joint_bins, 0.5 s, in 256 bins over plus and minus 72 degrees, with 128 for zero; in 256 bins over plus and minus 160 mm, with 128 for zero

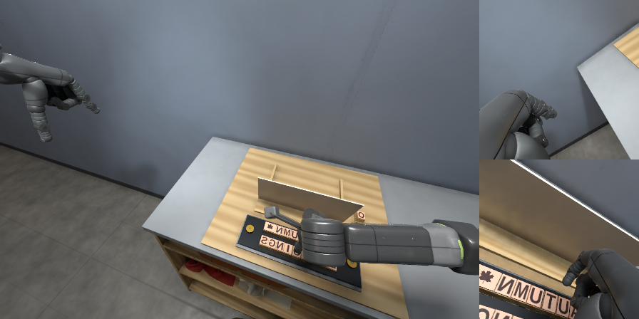R joints 67 40 -93 134 29 -103 115, 355 -130 960, 3 6 -100, 92 -39 0, 36, tips 15 12 112, 15 82 113, 6 44 74, -10 40 66, -21 39 59. L joints 149 82 -116 109 97 -83 17, 387 400 1274, 0 0 -100, -98 17 0, 70, tips 15 13 123, 15 -101 125, 7 -43 74, -10 -40 66, -22 -40 59. Torso joints 390. Base. Head 7 42. Camera 74 12 1488, 73 9 -67, 12 -99 0

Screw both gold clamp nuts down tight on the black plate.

126 176 128 141 124 156 109 112 128 125 132 128 132 133 128 128 128 128 128 128 128 128 128 128 128 128 128 128 128 128 186 128 128 128 128 128 128 128 128 128 128 128 128 128 128 128 128 128 128 128 128 128
